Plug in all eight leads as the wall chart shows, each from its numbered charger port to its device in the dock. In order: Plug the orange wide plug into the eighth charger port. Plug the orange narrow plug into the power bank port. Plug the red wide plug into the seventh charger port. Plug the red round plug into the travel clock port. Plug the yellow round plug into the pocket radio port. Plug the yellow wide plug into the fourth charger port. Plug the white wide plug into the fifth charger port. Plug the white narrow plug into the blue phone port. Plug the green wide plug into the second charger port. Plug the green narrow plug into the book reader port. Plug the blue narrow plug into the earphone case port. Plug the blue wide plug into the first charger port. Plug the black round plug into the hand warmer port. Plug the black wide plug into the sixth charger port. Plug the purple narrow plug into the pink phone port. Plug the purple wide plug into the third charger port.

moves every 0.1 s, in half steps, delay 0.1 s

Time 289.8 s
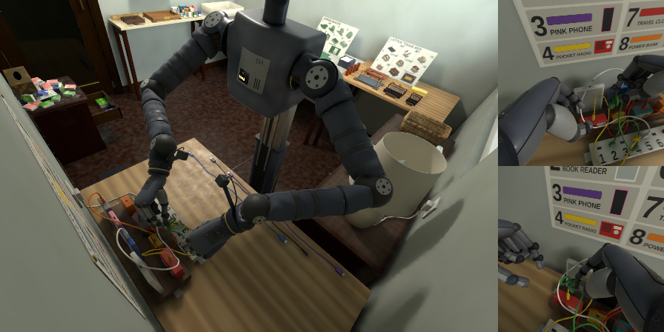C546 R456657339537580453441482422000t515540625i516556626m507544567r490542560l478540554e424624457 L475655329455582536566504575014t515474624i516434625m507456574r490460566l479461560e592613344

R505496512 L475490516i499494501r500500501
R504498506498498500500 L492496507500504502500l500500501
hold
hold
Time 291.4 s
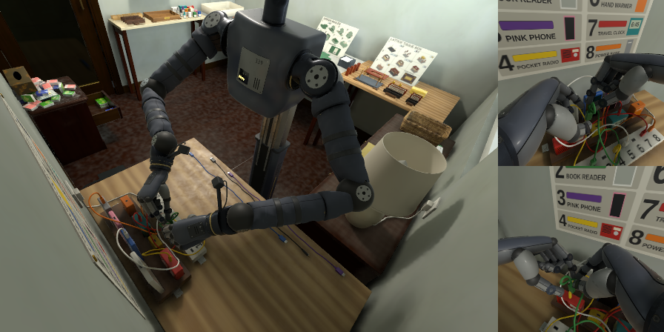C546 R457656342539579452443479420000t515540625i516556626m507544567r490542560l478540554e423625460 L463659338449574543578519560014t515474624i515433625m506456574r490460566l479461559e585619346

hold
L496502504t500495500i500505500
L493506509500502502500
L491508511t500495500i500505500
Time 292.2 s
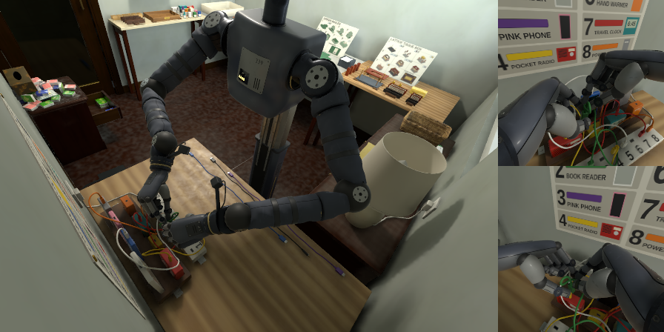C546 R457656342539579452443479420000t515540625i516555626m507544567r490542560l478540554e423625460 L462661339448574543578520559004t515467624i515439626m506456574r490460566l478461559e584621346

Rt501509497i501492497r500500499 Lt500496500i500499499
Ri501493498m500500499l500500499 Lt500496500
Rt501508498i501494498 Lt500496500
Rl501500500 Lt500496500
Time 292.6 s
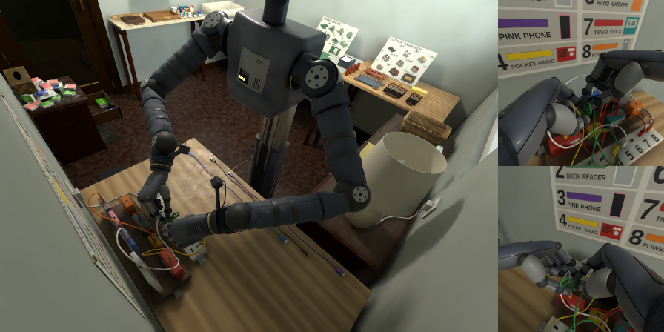C546 R457656342538579452443479420000t515540625i516555626m507544567r490542559l478540554e423625460 L462661339448574543578520559000t515463624i515439625m506456574r490460566l478461559e584621346

Rm500500501r500500501 Lt500496500i500499500
Ri501493498 Lt500498499i500502500
Lt501495498i501507499m500500498r500500498l500500499
Lt501493497i501510497m501500497r500500497l501500497
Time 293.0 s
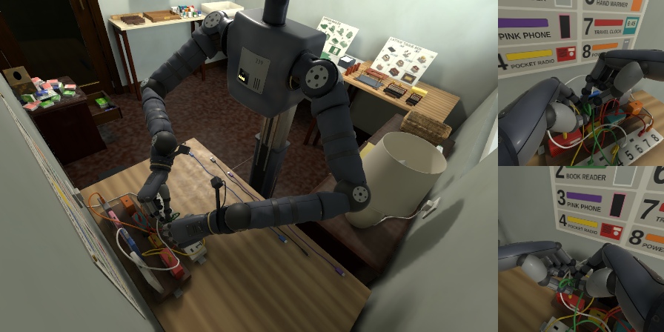C546 R457656342538579452443479420000t515541625i516556626m507544567r490542559l479540554e423625460 L462661339448574543578520559000t515460625i515437625m506456574r490460566l479461559e584621346

Lt501496498i501506498m501500497
Rt501509497i501492497 Lt501495498m500500497r500500497l501499497
Rt501510497i502491497m500500499r500500499 Lt501494498i501506498m500500497r500500497
Rt501508497i501493497 Lt501497499i501503499m500500497r500500497l500500498
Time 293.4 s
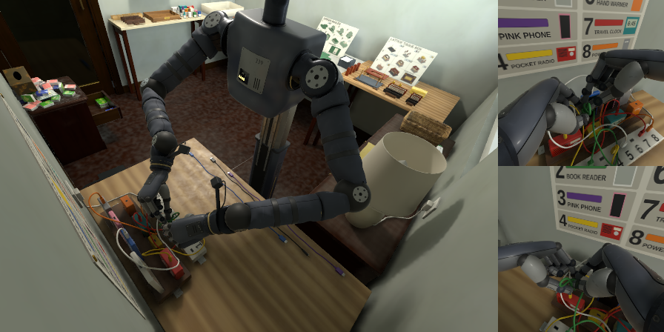C546 R457656342539579452443479420000t515540625i516556626m507544567r490542560l479540554e423625460 L462661339448574543578520559000t515460624i516439625m507456571r490460563l479461556e584621346

Rt501503498i501497498m500500501r500500501l500500501 Lm500500497l500500498
Rt500494499i499505499m500500502r500500503l501499502 Li500503499r499499498l500499499
Rt500488500i499510500m500498505r499500504l501498503
Rt500487500i499511500m500498505l501498503
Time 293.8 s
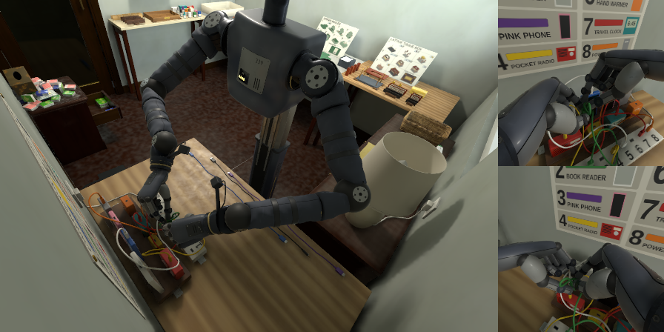C546 R457656342538579452443479420000t515539624i516556625m507544568r490542561l479540555e423625460 L462661339448574543578520559000t515460624i516439625m507456567r490460560l479460554e584621346

Ri499511501r500500502l500500502
Rt500497500i499510501m499500502r500500502l500500502 Lt500497499i501506499r500499500
Ri499508501m499501501 Lt500496499m500500499r500499499l500500499
Ri499502500m500501501r500499501 Lt500497499i501505499m500500498
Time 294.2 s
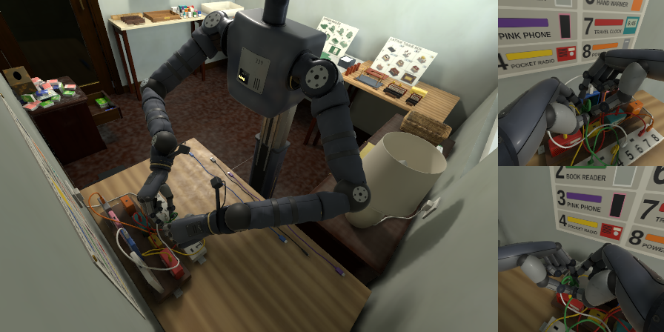C546 R457656342538579452443479420013t515527624i515568625m507542573r490542564l479539558e423625460 L462661339449574543578520559000t515460623i515439625m507456567r490459559l479459554e584621346

Ri500497500m500501501r500499501l500501501 Li500503499m500500499
R500500500i500496500 Lm500500501l501500500
Lr500500501l501500501
hold
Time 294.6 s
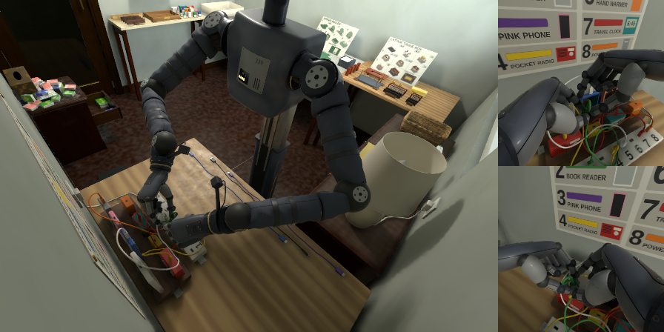C546 R457656341538579452443479420013t515527624i515568625m506543574r490541565l479539560e423625460 L462661340449574543578520559000t515460624i515439625m507456566r490458559l478459553e584621346

hold
R498498502
R487494515 Lt499498500
R472490528
R468492534502502500500
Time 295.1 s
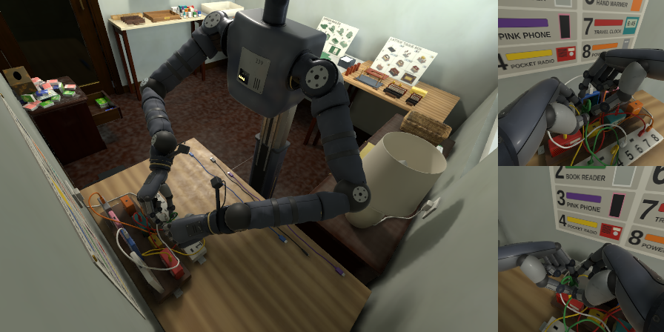C546 R456656342538579452443479420013t515527624i515567625m506543574r490541566l479539560e423625461 L462661339448574543578520559000t515460624i515439625m507456567r490458560l479459554e584621346

R472494536502504500500
R480498537506514500500e490500529 Lt500496499
R486504537512524499500 L500500500
R490508537514530497500
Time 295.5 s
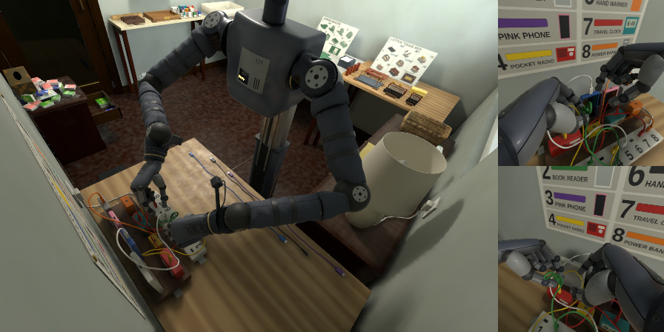C546 R450654350536580452439481423013t515527624i515567625m506543574r490541566l479539560e419624468 L462661340449574543578520559000t515460624i515439625m507456567r490458560l479459554e584621346

R492510539514532497500 L500500498502498500500i501505499
R494516536514534499500 L491500487506494496500
R500524534514534499500 L480502473509490491500
R506534532516532499500 L474504464515488489500
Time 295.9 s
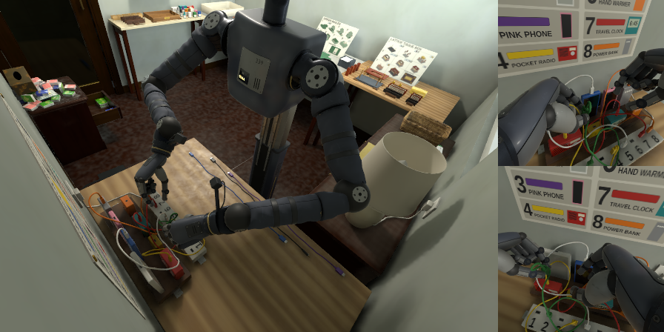C546 R447657358526584452423489437013t515527624i515567625m506543574r490541566l479539560e421628470 L461661338449574544577518561000t515460624i516439625m507456567r490458560l479459554e583621346

R512542527516532499500e527524486 L473506460517486487500
R514546525514532499500e531524482 L475506462513488489500
R514546525514532499500 L478508465509490491500
R516546525514532499500 L480512467509492491500
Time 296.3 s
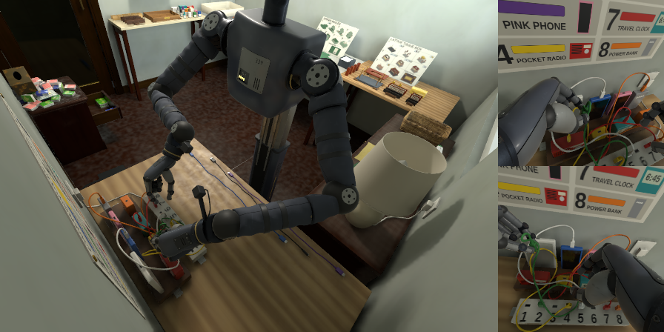C546 R449665364516588456410495457013t515527624i515567625m506543574r490541566l479539560e427633468 L456662330450573547573505569000t515460624i516439625m507456567r490458560l479459554e575622345

R514542525514530499500 L480512469509492491500
R509534519512524499500 L480512469508492493500
R507524514508516499500 L482512473506492494500
R504512506504510500500 L489506483504496496500
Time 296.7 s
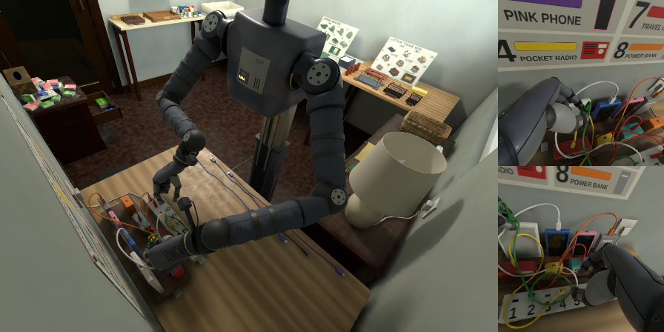C546 R451674370508592462403499476013t515527624i515567625m506543574r490541566l479539560e435639466 L452665324452572550568496573000t515460624i516439625m507456567r490458560l479459554e567623344

R502504502 L496502494
hold
hold
L492502495506498498500
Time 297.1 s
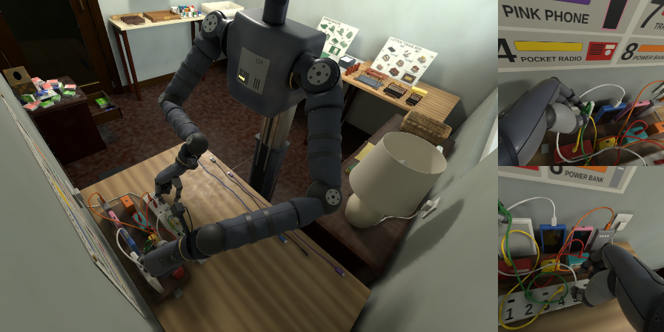C546 R451676370507593463402499481013t515527624i515567625m506543574r490541566l479539560e437640465 L450666322452572550567493574000t515460624i516439625m507456567r490458560l479459554e564623344

L483506487512498495500
L479506487514498493500
L481506489512498493500
hold
